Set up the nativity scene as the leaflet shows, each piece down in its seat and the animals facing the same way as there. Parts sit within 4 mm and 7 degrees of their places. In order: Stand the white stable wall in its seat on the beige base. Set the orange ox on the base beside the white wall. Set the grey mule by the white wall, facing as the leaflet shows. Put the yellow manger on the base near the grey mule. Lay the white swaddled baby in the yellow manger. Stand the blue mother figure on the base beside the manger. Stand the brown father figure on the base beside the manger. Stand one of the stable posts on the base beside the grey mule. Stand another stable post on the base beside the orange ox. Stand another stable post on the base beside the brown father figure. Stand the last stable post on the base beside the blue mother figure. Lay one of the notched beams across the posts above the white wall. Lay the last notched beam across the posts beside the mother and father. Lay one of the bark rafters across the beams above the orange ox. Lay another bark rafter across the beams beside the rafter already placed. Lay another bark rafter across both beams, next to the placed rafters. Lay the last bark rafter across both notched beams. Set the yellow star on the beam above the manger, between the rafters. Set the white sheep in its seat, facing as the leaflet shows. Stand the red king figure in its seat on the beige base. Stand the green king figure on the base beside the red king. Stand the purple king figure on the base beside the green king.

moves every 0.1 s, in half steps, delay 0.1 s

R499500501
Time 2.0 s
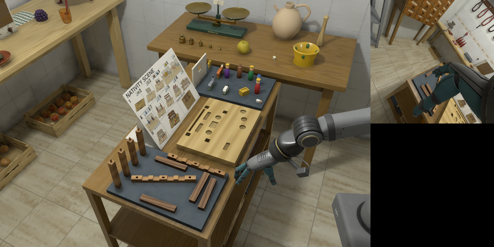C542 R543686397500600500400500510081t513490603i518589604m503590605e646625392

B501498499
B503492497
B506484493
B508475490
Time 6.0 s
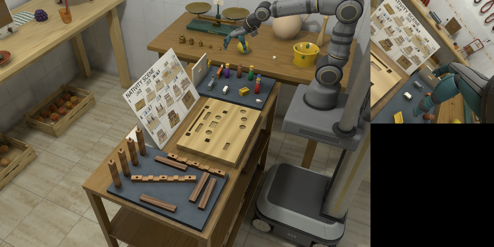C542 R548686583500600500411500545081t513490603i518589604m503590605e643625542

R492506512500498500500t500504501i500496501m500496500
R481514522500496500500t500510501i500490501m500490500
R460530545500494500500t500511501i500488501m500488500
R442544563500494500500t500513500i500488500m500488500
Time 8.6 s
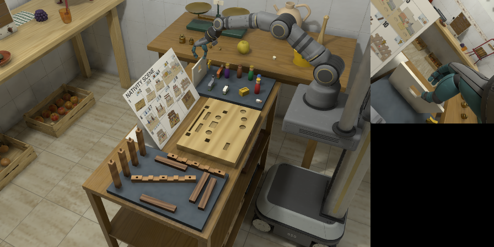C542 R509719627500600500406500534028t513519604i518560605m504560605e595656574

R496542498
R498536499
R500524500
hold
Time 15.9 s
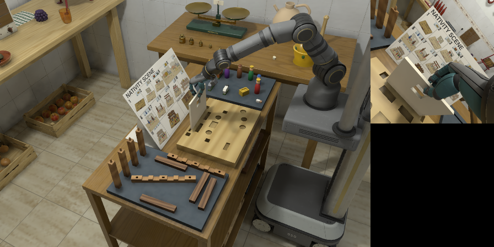C542 R503716541500600499406500535005t513529604i518547606m503546605e601639534

R494512499503504504500
R497508501504504502500
hold
R500500500
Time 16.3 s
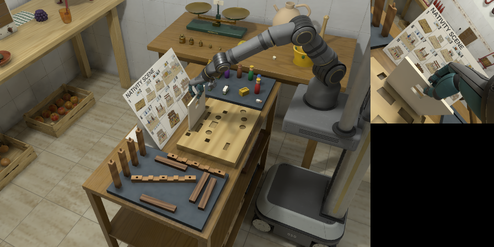C542 R502718541499600501407498537005t513529604i518547606m503546605e600640531

hold
hold
hold
hold
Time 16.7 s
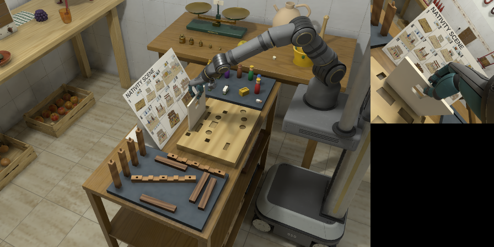C542 R502718541499600502407498538005t513529604i518547606m503546605e600640531

R501500503501500503500
R502500501502498505500
R502500501
R500500500
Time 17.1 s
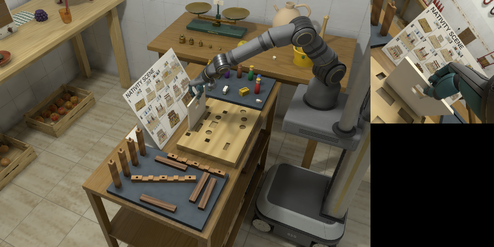C542 R502719541497600503407497537005t513529604i518547606m503546605e600640530

R501504503
R499508502
R501512503
R501516503
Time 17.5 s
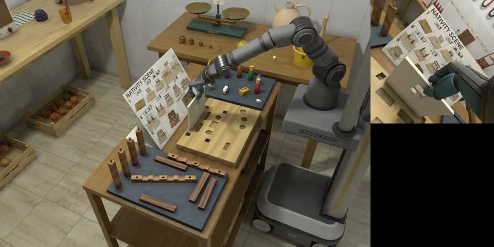C542 R502719541496600503407495537005t513529604i518547606m503546605e600640530

R501518503
R501516503
hold
hold
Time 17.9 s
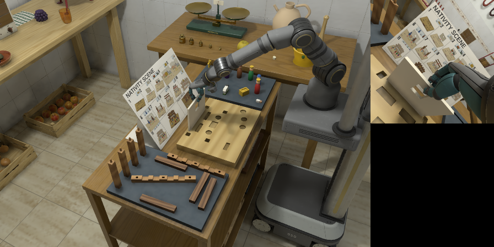C542 R502723541496600503407495537005t513529604i518547606m503546605e599641529

hold
R502500501t499503499m500499499
Rt500501500i500499500m500499500
Rt500499500i500501500m500501500
Rt500499500i500502500m500502500
Rt500498500i500502500m500503500
Rt500497500i500503500m500503500
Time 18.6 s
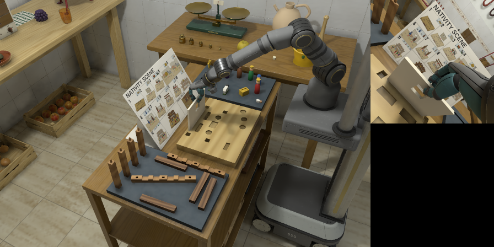C542 R502723541496600503407495537007t513528604i518548606m503547605e599641529

Rt500494500i500507500m500507500
Rt500493500i500509500m500509500
Rt500496500
hold
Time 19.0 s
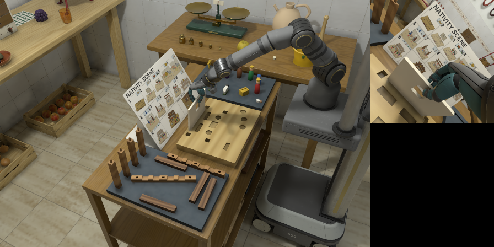C542 R502723541496600503407495537018t513523604i518554606m503554605e599641529

hold
hold
R499498502
R499490502
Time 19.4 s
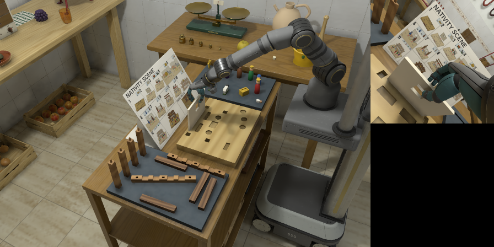C542 R502723541496600503407495537024t513521604i518558606m503558605e599641529

R499482502
R501470503
R501466503
R501474503
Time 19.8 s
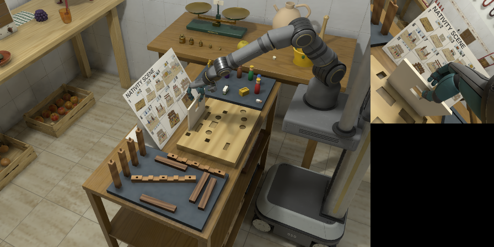C542 R502721541496600503407495537024t513521604i518558606m503558605e600641530

hold
hold
hold
R501492503502496501500t500498500i500501500m500502500
R502484505503490499500t500492500i500507500m500507500
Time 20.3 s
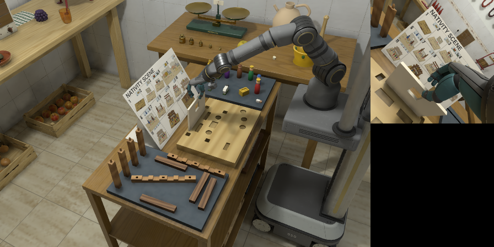C542 R502718541496600503407495537024t513521604i518558606m503558605e601640530

R507474517504476497500t500487500i500512500m500513500
R511470532506464496500t500483500i500516499m500516500
R518470553506456496500t500482500i500518499m500518500
R523476567508454497500t500481499i500518499m500518500
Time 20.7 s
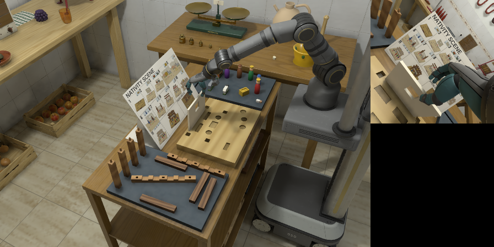C542 R503714543497600505404496526046t513510605i518569606m503569606e602638535

R528484578505456498500t500486499i500513499m500514500
R530488584507460499500i500507499
R533492587505462498500
R533494592507464499500
